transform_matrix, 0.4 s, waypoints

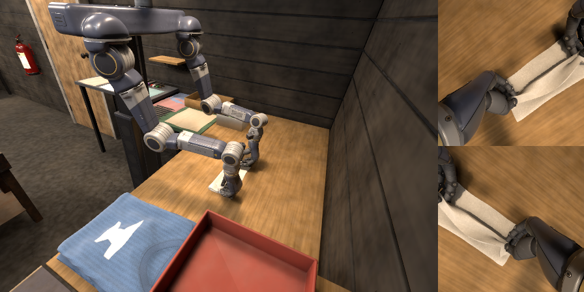R 433 -62 835, -63 13 -76, 77 11 -62, 1, tips 17 41 123, 21 58 125, 4 56 124, -13 52 122, -27 54 109. L 432 133 835, -63 -13 -76, -77 11 62, 2, tips 16 -39 123, 21 -56 125, 4 -57 124, -13 -53 121, -27 -55 110. Base. Camera 674 -651 1469, -36 75 -55, 89 46 5
right matrix: -0.002 0.775 -0.632 0.433 0.986 0.109 0.130 -0.062 0.170 -0.623 -0.764 0.835; gripper: 0.001; thumb: 0.017 0.041 0.123; index: 0.021 0.058 0.125; middle: 0.004 0.056 0.124; ring: -0.013 0.052 0.122; little: -0.027 0.054 0.109
left matrix: 0.002 -0.774 -0.634 0.432 -0.985 0.106 -0.133 0.133 0.170 0.625 -0.762 0.835; gripper: 0.002; thumb: 0.016 -0.039 0.123; index: 0.021 -0.056 0.125; middle: 0.004 -0.057 0.124; ring: -0.013 -0.053 0.121; little: -0.027 -0.055 0.110
base: 0.000 0.000 0.000

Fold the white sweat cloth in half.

right matrix: -0.002 0.771 -0.637 0.433 0.986 0.107 0.127 -0.063 0.166 -0.628 -0.760 0.833; gripper: 0.000; thumb: 0.017 0.054 0.118; index: 0.021 0.049 0.122; middle: 0.005 0.054 0.123
left matrix: 0.003 -0.770 -0.638 0.432 -0.987 0.102 -0.128 0.134 0.164 0.630 -0.759 0.832; gripper: 0.000; thumb: 0.017 -0.053 0.118; index: 0.020 -0.049 0.122; middle: 0.004 -0.054 0.123; ring: -0.013 -0.052 0.121
